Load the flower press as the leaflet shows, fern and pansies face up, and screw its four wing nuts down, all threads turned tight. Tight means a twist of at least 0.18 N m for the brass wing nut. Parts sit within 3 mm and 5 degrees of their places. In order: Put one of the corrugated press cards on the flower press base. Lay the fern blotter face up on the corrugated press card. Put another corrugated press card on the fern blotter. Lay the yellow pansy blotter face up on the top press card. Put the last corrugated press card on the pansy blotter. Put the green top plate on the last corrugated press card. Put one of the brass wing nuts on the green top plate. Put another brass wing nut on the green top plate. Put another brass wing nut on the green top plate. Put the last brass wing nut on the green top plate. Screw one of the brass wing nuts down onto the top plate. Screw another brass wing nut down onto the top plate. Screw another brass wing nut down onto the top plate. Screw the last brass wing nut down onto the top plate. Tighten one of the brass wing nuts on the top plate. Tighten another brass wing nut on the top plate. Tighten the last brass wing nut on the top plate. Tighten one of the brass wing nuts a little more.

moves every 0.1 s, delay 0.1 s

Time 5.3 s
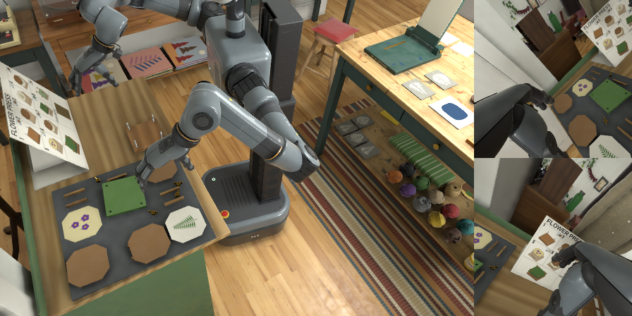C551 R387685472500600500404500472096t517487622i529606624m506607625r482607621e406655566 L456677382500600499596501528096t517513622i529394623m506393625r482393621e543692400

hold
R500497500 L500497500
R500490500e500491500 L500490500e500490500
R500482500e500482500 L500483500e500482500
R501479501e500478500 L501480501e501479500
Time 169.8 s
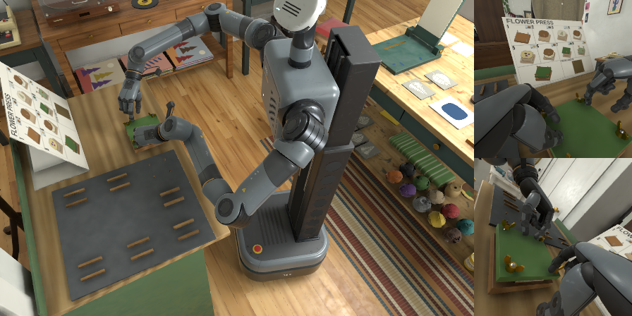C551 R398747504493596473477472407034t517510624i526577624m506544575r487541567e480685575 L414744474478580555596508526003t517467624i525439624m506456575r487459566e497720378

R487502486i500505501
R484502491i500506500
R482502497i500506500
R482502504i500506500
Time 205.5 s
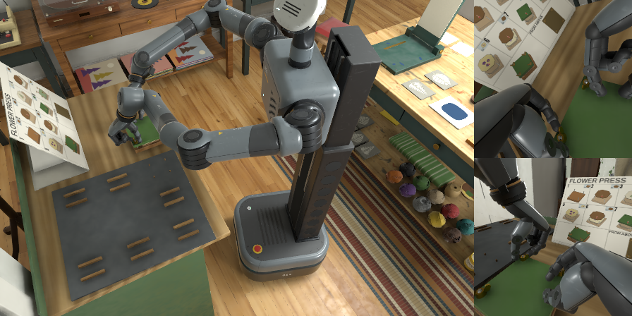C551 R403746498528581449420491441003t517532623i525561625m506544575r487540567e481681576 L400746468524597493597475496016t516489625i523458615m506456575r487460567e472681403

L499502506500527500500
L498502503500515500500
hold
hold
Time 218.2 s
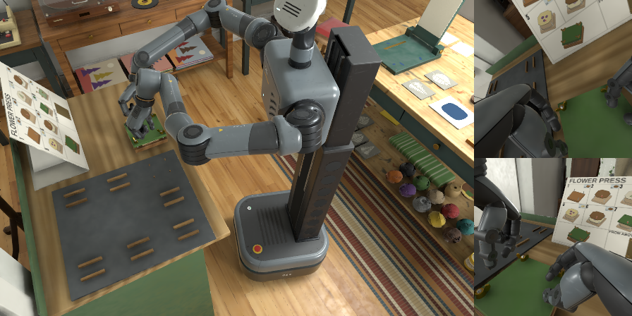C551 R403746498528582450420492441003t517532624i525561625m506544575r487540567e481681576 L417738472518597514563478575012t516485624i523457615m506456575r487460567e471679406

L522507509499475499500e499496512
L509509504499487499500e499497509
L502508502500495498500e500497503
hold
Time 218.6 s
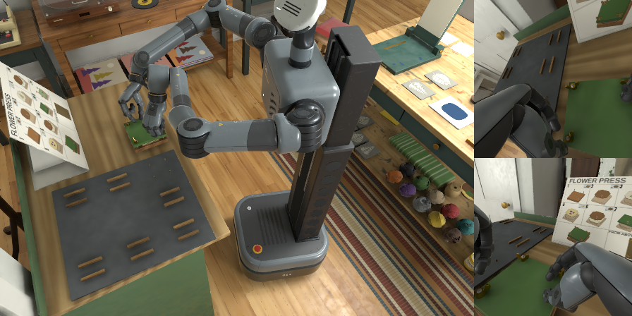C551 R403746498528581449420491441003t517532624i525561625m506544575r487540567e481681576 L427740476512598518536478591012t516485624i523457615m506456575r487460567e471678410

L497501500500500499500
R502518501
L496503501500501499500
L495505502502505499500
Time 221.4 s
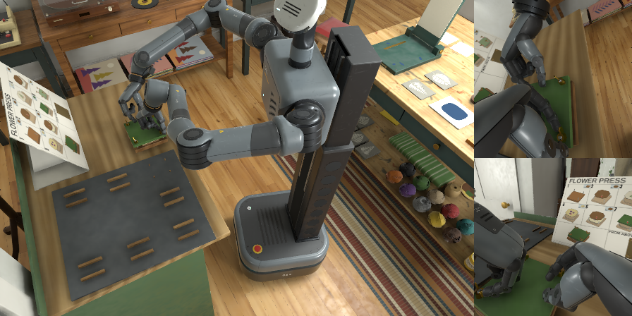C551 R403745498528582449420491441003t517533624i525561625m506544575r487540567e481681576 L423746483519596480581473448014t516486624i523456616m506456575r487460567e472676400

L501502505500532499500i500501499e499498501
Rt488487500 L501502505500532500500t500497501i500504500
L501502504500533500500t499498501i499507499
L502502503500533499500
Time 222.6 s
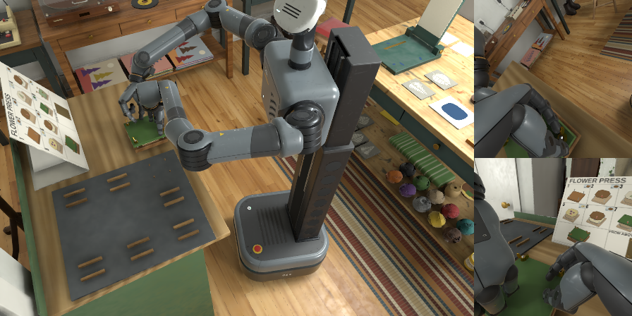C551 R403746498528582449420491441003t517532623i525561625m506544575r487540567e481681576 L426746486498596473516473405011t517485625i523460615m506456575r487460567e472678400

L502503500500524500500
L503503500500530500500
Rt488488502 L503502499500531499500
L503502499500531499500t499500498i500497500
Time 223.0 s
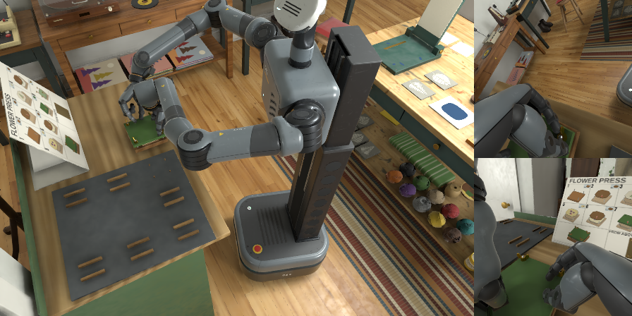C551 R403746498528581449420491441003t517533623i525561625m506544575r487540567e481681576 L428746486488596475482473405010t517485625i523460615m506456575r487460567e472680401

L503502498500531500500t499504497i501495500
L502502497500532500500t499505497i501493501e499502509
L502502498500532499500i501494501
L502502497500531499500i500497501
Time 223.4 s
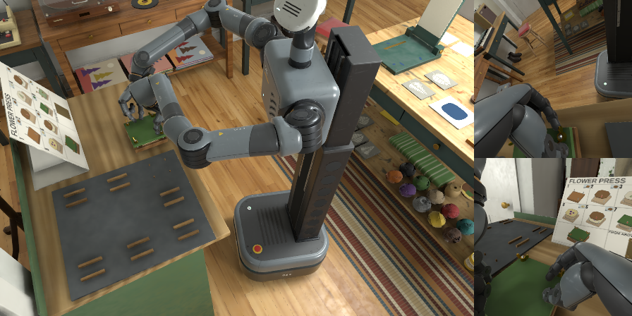C551 R403745498528582449420491441003t517533624i525561625m506544575r487540567e481681576 L430746485479596482446473420016t517488623i523455615m506456575r487460567e472682404

Rt488487500 L501502496500531499500t499498501i500502501
L500502496500531500500e499497510
L500502496499531500500
L499502495499531500500t500491501i499509496
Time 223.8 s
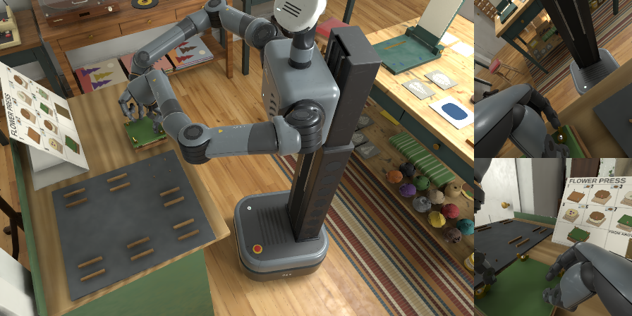C551 R403745498528582449420491441003t517533624i525561625m506544575r487540567e481681576 L431746484473596494414473457019t517490623i524453617m506456575r487460567e471682409

L498502495500531499500t500487501i499510495
L498502495500531499500t501484501i499511494
L497502494500531500500t501486500i499510493
L497502494500531500500t501491499i500507494e499495507
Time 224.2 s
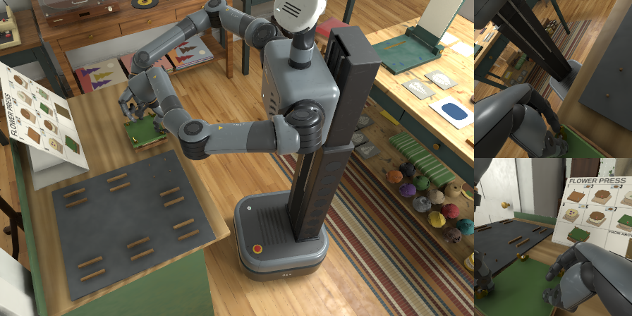C551 R403745498528582449420491441003t517532624i525561625m506544575r487540567e481681576 L432746482473596507404473501008t517482625i523460615m506456575r487460567e471682412

L496502494500531500500t500497499i500504495
L495502494499531500500
L495502494499531500500
Rt489487500 L494502494500531499500t499503499i500496504
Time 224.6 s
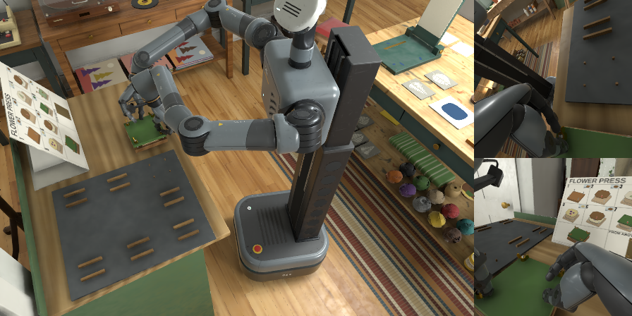C551 R403745498528581449420491441003t517533624i525561625m506544575r487540567e481681576 L432746480477596517412472539008t518482624i523461613m506456575r487460567e471681415

L493502495500529499500t498508499i500494505
L494502497500518500500t497512499i500493506
Rt488486501 Li501493504
Lt500499500i500497501
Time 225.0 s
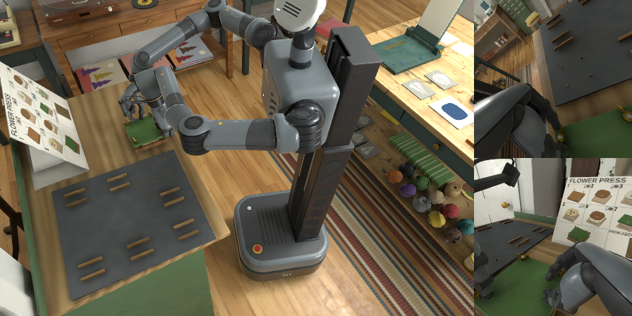C551 R403746498528582449420491441004t517532623i525561625m506544575r487540567e481681576 L431746478485596524433473569020t516491624i524454618m506456575r487460567e471680415

Lt501493500i500502498
Rt489487501 Lt501492500i499505496
Lt501495500
Rt489488501
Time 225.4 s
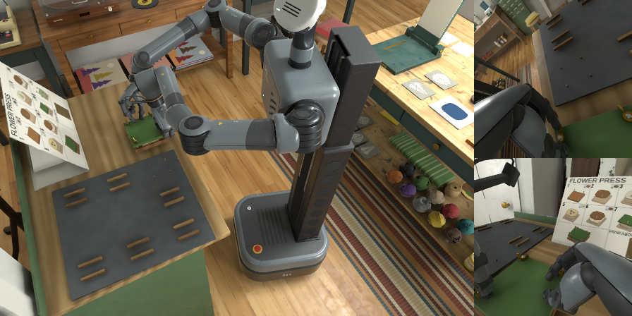C551 R403746498528582449420491441004t517532623i525561625m506544575r487540567e481681576 L431746478485596524433473569015t516487623i523455616m506456575r487460567e471680415

L497502501500496500500t501497500i500503499
Rt489488502 L498502502500491499500t501496500i500504498
L499500502500489499500t500497500i499505498
L498497503500489499500t500499500i500505498
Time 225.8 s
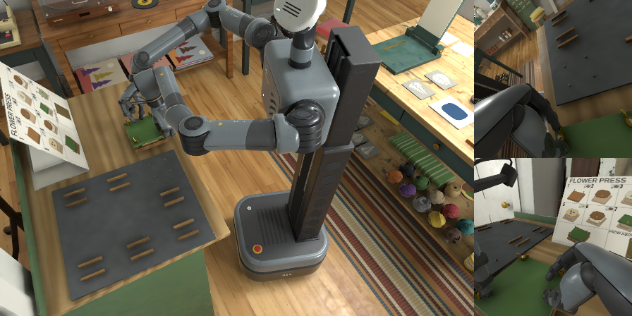C551 R403746498528582450420491441003t517532623i525561625m506544575r487540567e481681576 L431746478484596523427473563011t517484624i523458615m506456575r487460567e471681415

L498491502499490500500t499501500
L498485502499490500500t499504500i500501499e499488500
L497487501500493500500t499502500i500499500e499488498
Lt500501500i500497501e499492500
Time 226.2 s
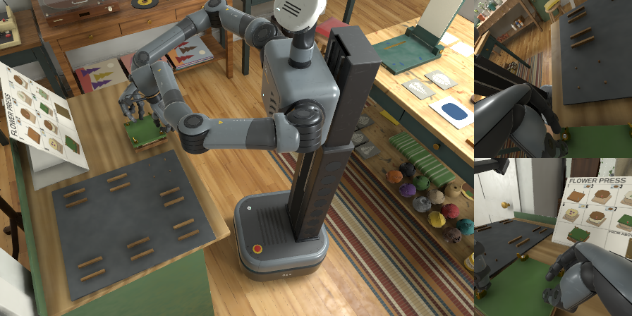C551 R403746498528582449420491441003t517532623i525561625m506544575r487540567e481681576 L432742479480596519420473553010t517485624i523461614m506456575r487460567e471679415

Rt488488501 Lt500499500i500497501
L497502501i500498501
hold
L498502502500491499500
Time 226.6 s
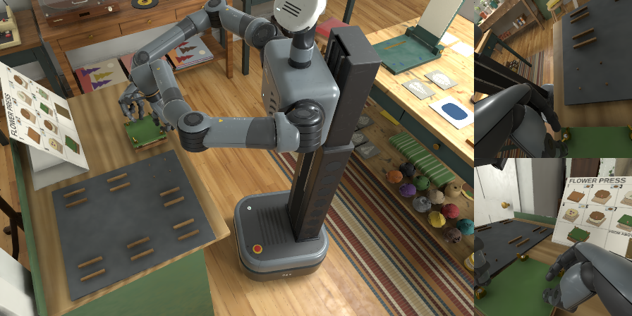C551 R403746498528581449420491441003t517533623i525561625m506544575r487540567e481681576 L432740479480596519418473551012t516486624i523458615m506456575r487460567e471676415

L498502505500477499500
L498502507500464500500
L497502509500455500500
L496502509500450499500e500501490
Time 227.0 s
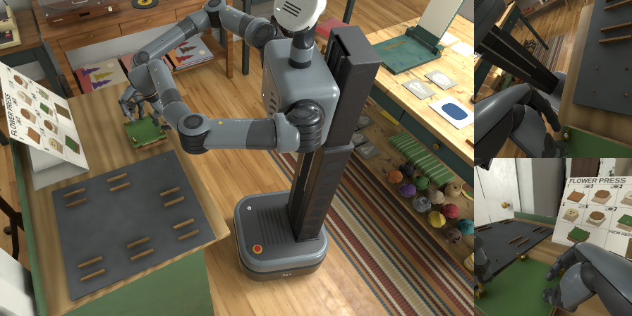C551 R403746498528581449420491441003t517533623i525561625m506544575r487540567e481681576 L432740481474596510405472516012t516485624i523458615m506456575r487460567e471678414

Rt488487501 L494502509500449499500e500497488
L493502508500448500500
L492502508500448500500
L490502507500448500500
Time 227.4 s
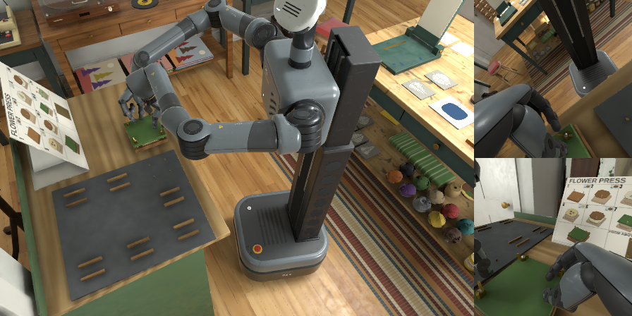C551 R403746498528581449420491441003t517533623i525561625m506544575r487540567e481681576 L431740484474596489420472446012t516485624i523458615m506456575r487460567e471678409

L488502505500449500500e501492485
L488502503501449500500e501488485
L488502502501449500500
Rt488487500 L488502500500448500500
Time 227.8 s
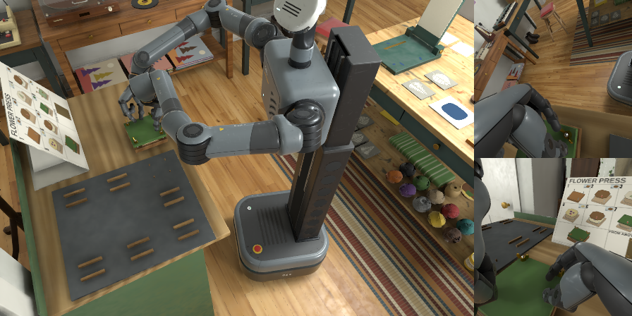C551 R403746498528581449420491441003t517532624i525561625m506544575r487540567e481681576 L427740485488596475480473406012t516485624i523458615m506456575r487460567e471675403

L487502498500448500500
L488502497500449500500e501486496
L489502496500449500500e501488498
L491502495500451500500e501492499
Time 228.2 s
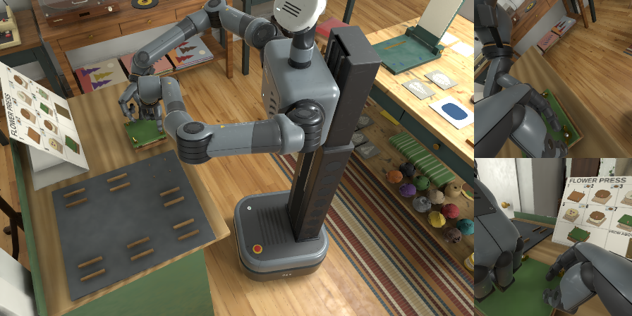C551 R403746498528582449420491441004t517532623i525561625m506544575r487540567e481681576 L424740484508596473550473418012t516485624i523458615m506456575r487460567e472670399

L493502494500455500500e500494502
L494502495500464500500e500495503
Rt488488501 L494503497500475500500e500497503
L495504498500486500500
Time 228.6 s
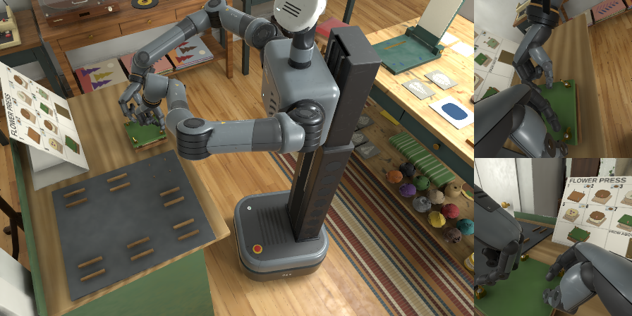C551 R403746498528582449420491441004t517532623i525561625m506544575r487540567e481681576 L423740482521596483588474460012t516485624i523458615m506456575r487460567e472667400

L496503500500494499500
Rt488488502
hold
L498502500
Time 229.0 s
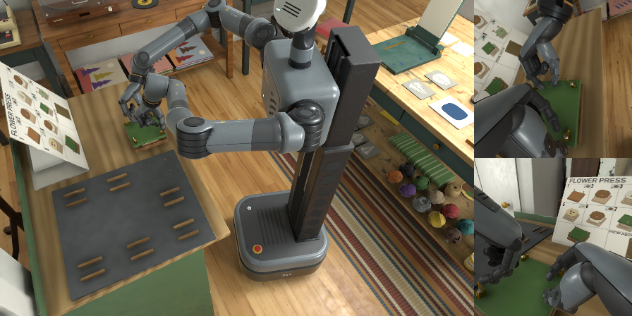C551 R403746498528582449420491441003t517532623i525561625m506544575r487540567e481681576 L423740482523596485591473468012t516485624i523458615m506456575r487460567e472667401

L498503501500502500500
L498505501501504500500
L498507501501504500500
Rt487488500 L498508501
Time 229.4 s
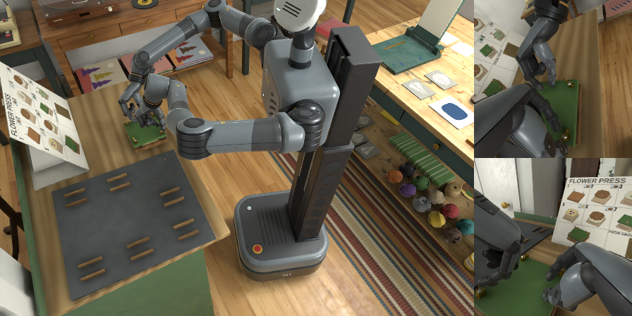C551 R403745498528582449420491441003t517533624i525561625m506544575r487540567e481681576 L423741482522596485590474464012t516485624i523458615m506456575r487460567e472667400

L497508501
Rt487487500 L497508501500501499500
L497508501500502499500
L497508501500503500500
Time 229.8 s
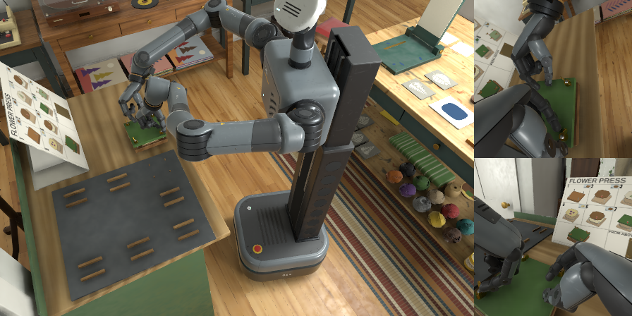C551 R403746498528582449420491441003t517533623i525561625m506544575r487540567e481681576 L423744483522596485589474462012t516485624i523458615m506456575r487460567e472669400

L497508501500503500500
L498507502500510500500
L499504504500521500500
L500502505500529499500
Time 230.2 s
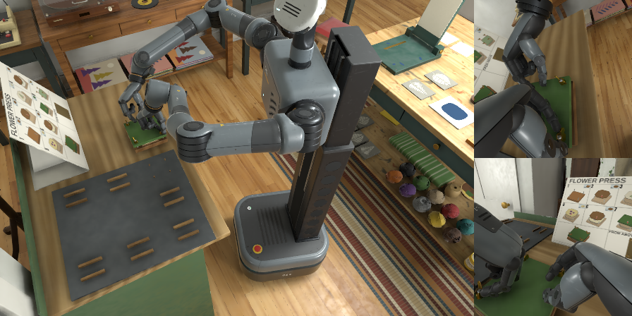C551 R403746498528582449420491441003t517532623i525561625m506544575r487540567e481681576 L423746483519596482584474452012t516485624i523458615m506456575r487460567e472670400

L501502505500533499500e500499500
L502502505500533500500
L503502505500533500500t500499500i500501499
L504502504500533499500
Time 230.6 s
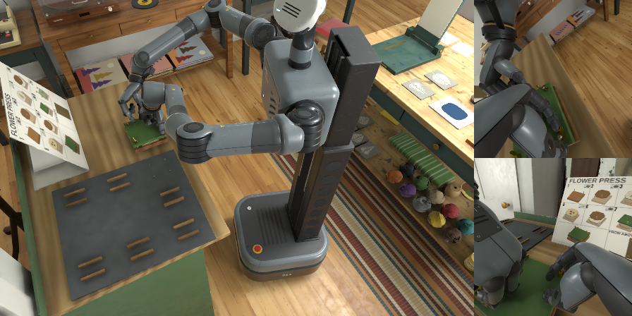C551 R403746498528581449420491441003t517532623i525561625m506544575r487540567e481681576 L425746485509596475553474419013t517486624i523457616m506456575r487460567e472671400

L505502504500533499500t500501500i500502498
L505502503500533499500t500502501i500503498
L505502502500533499500t500500501i500504498
L504502500500533500500t500499500i500504498e499505506
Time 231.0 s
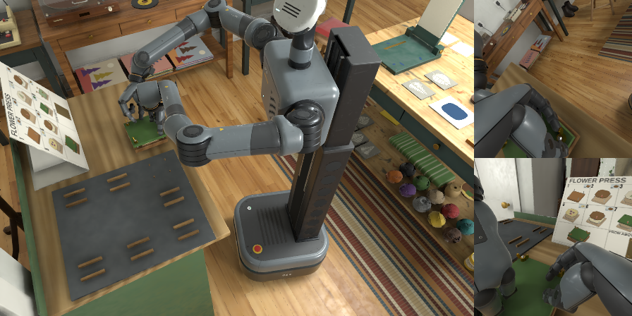C551 R403746498528581449420492441004t517532623i525561625m506544575r487540567e481681576 L427746486496596473508474404014t517487624i523457615m506456575r487460567e472674400

L505502499500533500500t500498499i500505498
L504501498500533499500t500498499
L504502497500533499500i500503498
L503502497500533500500t500499500
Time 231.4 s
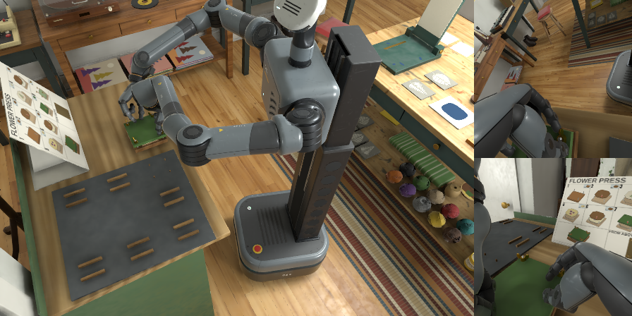C551 R403746498528581449420491441003t517532623i525561625m506544575r487540567e481680576 L429746486484596478462474411013t517486624i523459615m506456575r487460567e472677403

L502501496500533500500t499500501i500501499
L502501496499533500500i500500499e499501511
L501502495499532500500t499499501i500499499e499500511
L501502495500533499500t499500500i500499499e499500511
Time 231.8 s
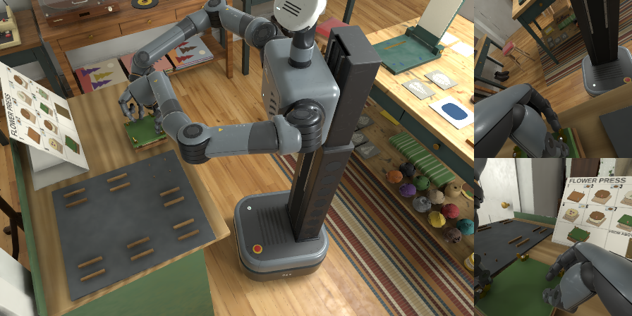C551 R403746498528581449420491441003t517532623i525561625m506544575r487540567e481681576 L431746485476596487429473435014t517487624i523458615m506456575r487460567e471679407

L500502494500533499500
Rt488488501 L499502496500526499500
hold
L497502501500503500500
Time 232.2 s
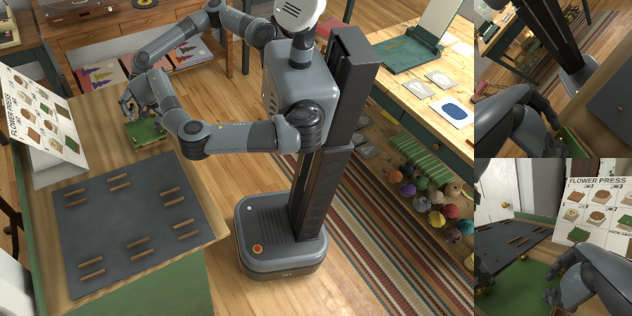C551 R403746498528582449420491441003t517532623i525561625m506544575r487540567e481681576 L433746483473596498407474473016t517488625i523456615m506456575r487460567e471680410

hold
hold
L496502499499506500500t499495498i500502501
L496502497499517500500t499494498i499505500
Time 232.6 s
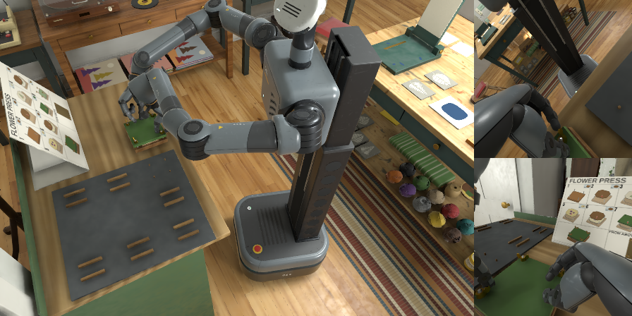C551 R403746498528582450420491441003t517532623i525561625m506544575r487540567e481681576 L433746483473596499407473475016t518488624i523456615m506456575r487460567e471680411

L497502495500526499500i499507498
L497502495500529499500i499507498
L496502495500529500500t499497501i500506497e500496506
L495502495500528500500t499495501i500505496e500494505
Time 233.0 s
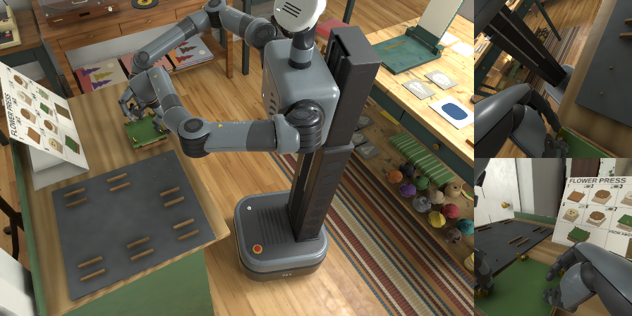C551 R403746498528582450420491441003t517533623i525561625m506544575r487540567e481681576 L433746481474596509404473511012t518486623i523459616m506456575r487460567e471680413

L495502495500528500500
L495501495500529500500
L494502495499529499500
L494502495499528499500
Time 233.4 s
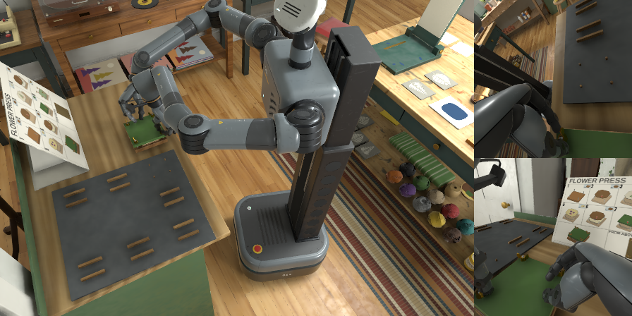C551 R403746498528582449420491441003t517533623i525561625m506544575r487540567e481681576 L432746479480596519418473550010t518485624i523460615m506456575r487460567e471679414

L494502497500522500500
L496502499500511500500
L497502500
hold
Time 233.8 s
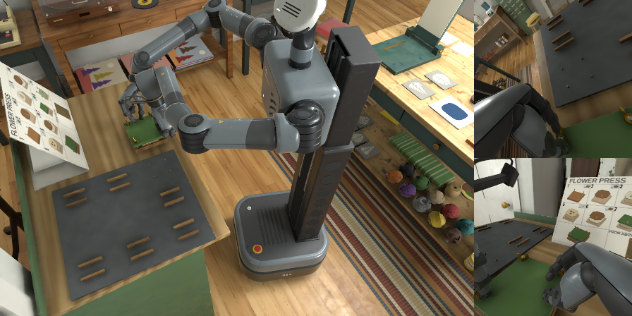C551 R403746498528582449420491441003t517533623i525561625m506544575r487540567e481681576 L431746478485596523433473569010t518485624i523460614m506456575r487460567e471679415

hold
Rt488487500 L498502502500491500500e500498500
L499502504500483500500
L499499504500482499500
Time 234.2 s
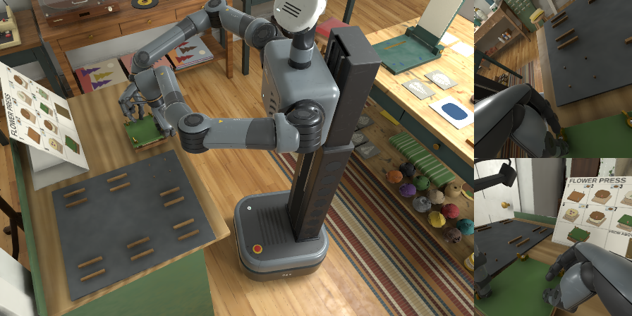C551 R403746498528582449420491441003t517532623i525561625m506544575r487540567e481681576 L432746478483596522427473563009t517484624i523461614m506456575r487460567e471678415

L499495503500485499500t499501499i500495502
L498489502500488499500t499505499i501490504
Rt488488501 L498485502500490500500t498510499i501492503
L497490501t499502500i500499501
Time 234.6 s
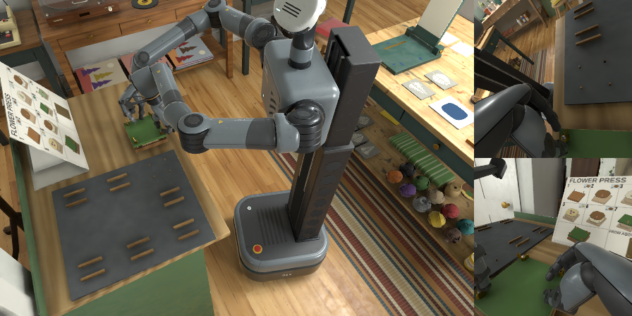C551 R403746498528582449420491441004t517532622i525561625m506544575r487540567e481681576 L432742479479596518415473546014t516486623i523456616m506456575r487460567e471678415

Rt488488502 L497498501t500498500i500503499
L497501501500500499500
hold
Rt488488501 Lt500498500
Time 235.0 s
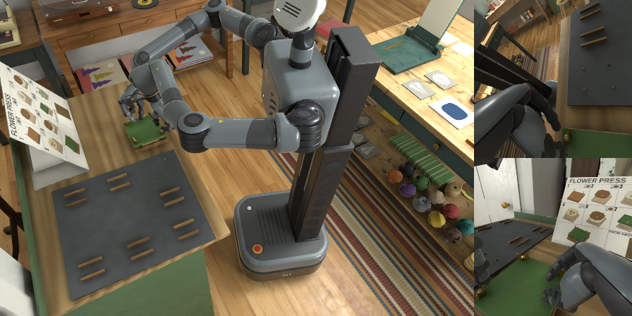C551 R403746498528582449420491441003t517533623i525561625m506544575r487540567e481681576 L432740479479596517414473543013t516486623i523457615m506456575r487460567e471677414

L497502502500490500500
L498502505500475500500
L497502508500461500500
L496503510500451499500e500501492
